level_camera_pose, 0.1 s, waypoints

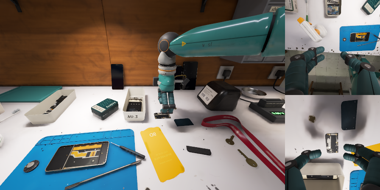R 85 255 359, 0 100 -1, 7 -1 -100, 48, tips 0 -34 130, 12 32 131, -12 32 130. L -387 2 169, 0 100 0, 100 0 2, 39, tips 0 29 145, 12 -28 146, -12 -28 147. Base. Head -1 29. Camera 1047, 0 48 88, 100 0 0
R521564340500600499507499400048t500500500i500500500m500500500 L403501292500600500600500502039t500500500i500500500m500500500 B500500500 E500500

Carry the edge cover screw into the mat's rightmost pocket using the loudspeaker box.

R523563337500600498508498400048t500499501 L403501292501600500600499502039t500499500i500499500m500501500 E500497
